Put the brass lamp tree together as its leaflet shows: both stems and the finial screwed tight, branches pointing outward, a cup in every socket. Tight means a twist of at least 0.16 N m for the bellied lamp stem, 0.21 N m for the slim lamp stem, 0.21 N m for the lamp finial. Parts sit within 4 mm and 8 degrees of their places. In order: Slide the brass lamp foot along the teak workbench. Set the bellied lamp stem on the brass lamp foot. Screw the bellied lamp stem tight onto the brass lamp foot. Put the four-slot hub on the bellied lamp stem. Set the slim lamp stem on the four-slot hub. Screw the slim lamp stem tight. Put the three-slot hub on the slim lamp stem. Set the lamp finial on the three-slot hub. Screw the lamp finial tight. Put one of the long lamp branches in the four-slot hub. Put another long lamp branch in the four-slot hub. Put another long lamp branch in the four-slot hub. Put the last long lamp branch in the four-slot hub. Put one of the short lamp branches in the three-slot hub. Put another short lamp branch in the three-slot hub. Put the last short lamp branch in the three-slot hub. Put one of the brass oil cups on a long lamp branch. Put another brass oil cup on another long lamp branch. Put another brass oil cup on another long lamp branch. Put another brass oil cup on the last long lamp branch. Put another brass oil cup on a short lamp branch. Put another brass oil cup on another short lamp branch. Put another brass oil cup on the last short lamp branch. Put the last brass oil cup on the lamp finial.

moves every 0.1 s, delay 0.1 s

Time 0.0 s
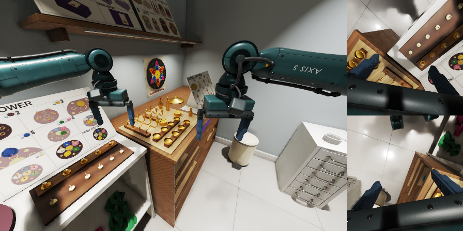C529 R535558318499600501400499503110e602516287 L447563342500600499400500503110e395519289 E501529

hold
R506498499
R516496497
R531492494
R545488491
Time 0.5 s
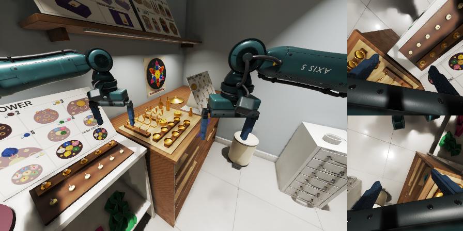C529 R539557317499600501400499503110e605517285 L447563342500600499400500503110e395519289 E501529

R552486490
R554485490e531508466
R554485490499500499500e527508466
R555485489e524510467
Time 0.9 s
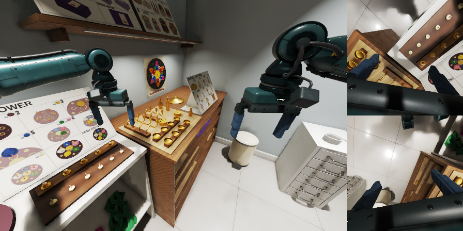C529 R564550312499600501400499503110e620521269 L447563342500600499400500503110e395519289 E501529

R554486489e521509467
R554486490e518505466
R553486491e513498466
R551486491e509491464
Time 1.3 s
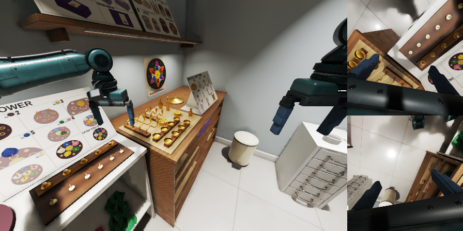C529 R583546308499600501400499503110e627524258 L447563342500600499400500503110e395519289 E501529

R545487491e505487467
R536490493e502488475
R524494496e500491485
R512497498
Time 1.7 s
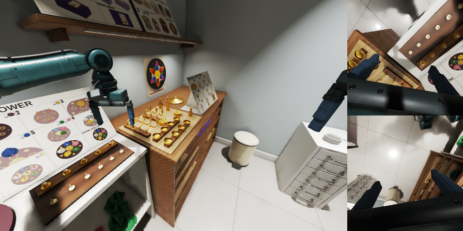C529 R601541304499600501400499503110e629520243 L447563342500600499400500503110e395519289 E501529

hold
hold
hold
R500500501499500500500
hold
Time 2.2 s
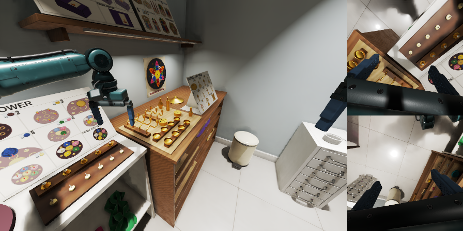C529 R602540304500600501400500503110e630520243 L447563342500600499400500503110e395519289 E501529

R500497500e500497500 L500497500e500497500
R500491500e500491500 L500491500e500491500
R500483500e500484500 L500483500e500483500
R500477500e500479500 L500477500e500479500
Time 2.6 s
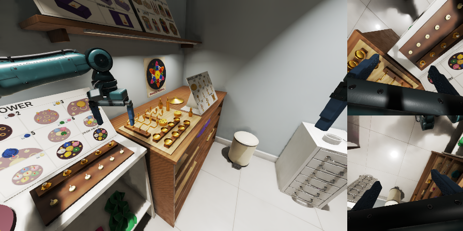C529 R602540304500600500400500503110e629519243 L447563342500600499400500503110e395519289 E501529

R500473500e499476501 L500472500e501476500
R500474500e499476500 L500474500e501477500
R500478500e500478500 L500478500e500478500
R500480500e501479499 L500480500e500479500
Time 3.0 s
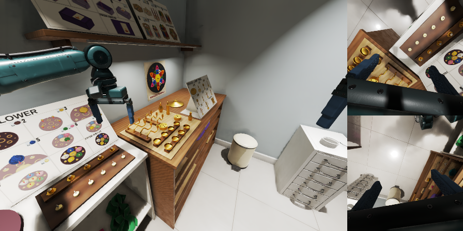C529 R602538304500600500400500503110e629518243 L447561342500600499400500503110e396518289 E501529

R500479500e500479500 L500478500e500478500
R500480500e500480500 L500480500e500479500
R500480500e500480500 L500480500e500480500
R500480500e500480500 L500480500e500480500
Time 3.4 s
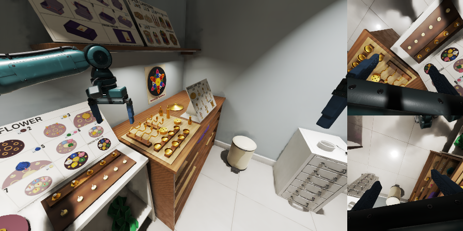C529 R602539304500600500400500503110e629518243 L447561342500600499400500503110e396518289 E501529

R500480500e500480500 L500480500e500480500
R500480500e500480500 L500481500e500480500
R500483500e501481499 L500483500e499481500
R500488500e502484499 L500488500e499483500
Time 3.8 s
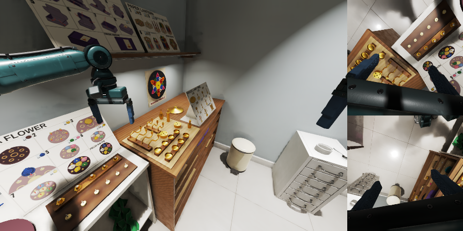C529 R602539304500600500400500503110e629518243 L447561342500600499400500503110e396518289 E501529

R500494500 L500494500
hold
hold
hold
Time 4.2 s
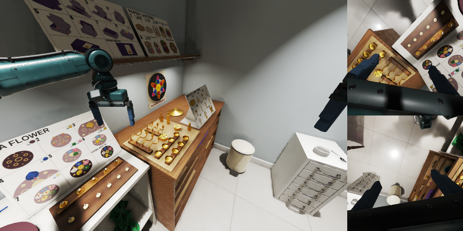C529 R602541304500600500400500503110e629520243 L447563342500600499400500503110e395519289 E501529

hold
hold
L501500501
L503499501501500499500
L505499502503501497500
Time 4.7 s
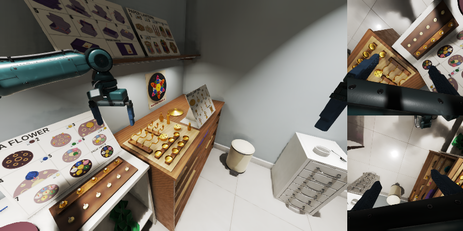C529 R602540304500600500400500503110e629519243 L447563342500600499400500503110e396519289 E501529

L508497503504502495500
L511496505505502494500
L514495506506502492500e497498497
L517493507508503490500e496497495
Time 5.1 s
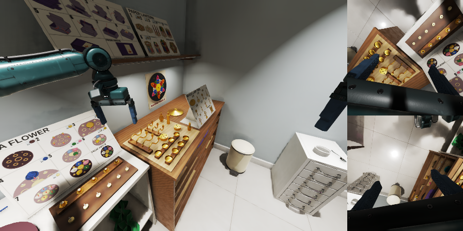C529 R602540304500600500400500503110e629519243 L451562343507600505400507506110e394519288 E501529

L519490508509503489500e495498494
L522488508511504488500e495500495
L525484508512504486500e494500494
L527480508513504484500e493500493
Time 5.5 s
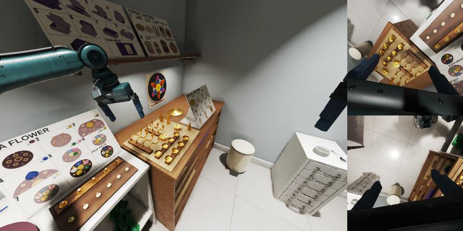C529 R602540304500600500400500503110e629519243 L458558346521596516403520511110e393519286 E501529

L529475507514505483500e493501493
L530470506515505482500e492501492
L530466505516504480500e492501492
R500500500 L528462505517503479500e491501491
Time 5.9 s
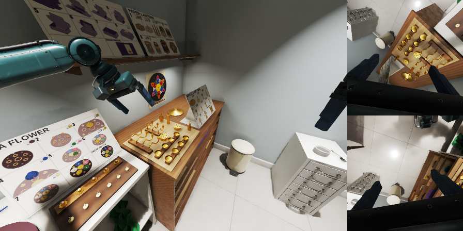C529 R602540304500600500400500503110e629519243 L472547349548581534412541525110e389519283 E501529

L525460507517500479500e492501492
L520461512515496478500e495501494
L515464519512491477500e497500496
L509470525508487476500
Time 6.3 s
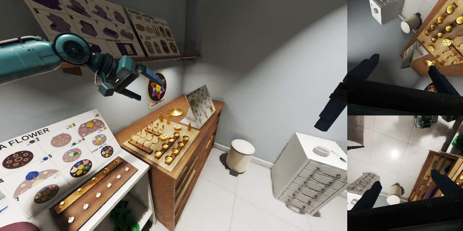C529 R602541304500600500400500503110e629519243 L481532353566557549426557534110e387519280 E501529

L505478527505486477500
L503485525502488479500
L504488521501491480500
L505490517500494480500e504499504
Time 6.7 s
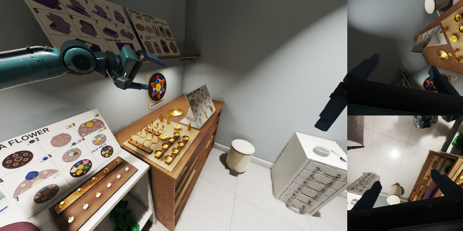C529 R602540304500600500400500503110e629519243 L484522363570530565442576527110e388519281 E501529

L507492512499498480500e504497503
L509493507499502481500e504498504
L512496501497506482500e504499504
L515500495496509484500e503500504
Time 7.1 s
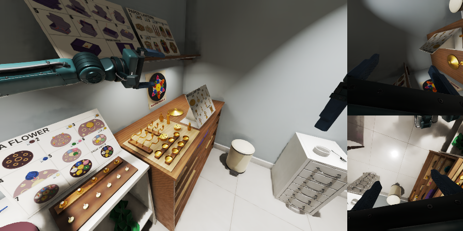C529 R602541304500600500400500503110e629519243 L488519368574508567467591525110e390518283 E501529

L517503490497512488500e504499504
L517507484501515495500e504499504
L515509481507516503500e503499502
L512509480515514511500e502499501
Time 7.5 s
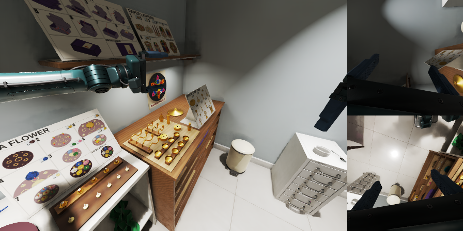C529 R602541304500600500400500503110e629519243 L494520364584499554484595526110e391518284 E501529

L509507480523512516500e500499499
L508507479527513519500e500498499
L507509476528516520500e501496499
L508512471527519522500e503493499
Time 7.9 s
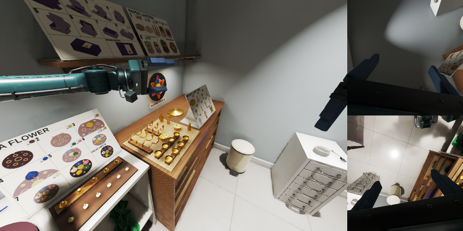C529 R602540304500600500400500503110e629519243 L498524355594506535473575560110e392517284 E501529

L506519468523522523500e504492499
L502526466519523526500e506490500
L495532468515523528500e507489500
L486534473512521530500e507489500
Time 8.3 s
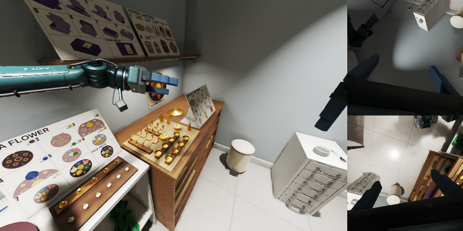C529 R602540304500600500400500503110e629519243 L500531343596527512476545586110e393515284 E501529

L477534480510519531500e507489500
L471532485508516531500e507489499
L466530491507513530500e507490499
L463525496506510529500e506490499
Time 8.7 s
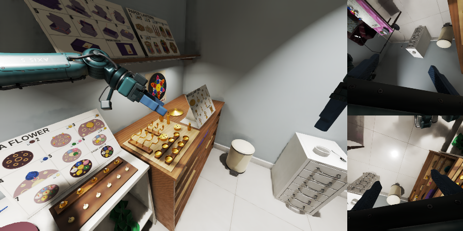C529 R602540304500600500400500503110e629519243 L491545333576564495487523597110e395510284 E501529

L461519499505507528500e506490499
L460514502504505527500e506491499
L461510504504503525500e506493499
L464506504503502523500e505493499
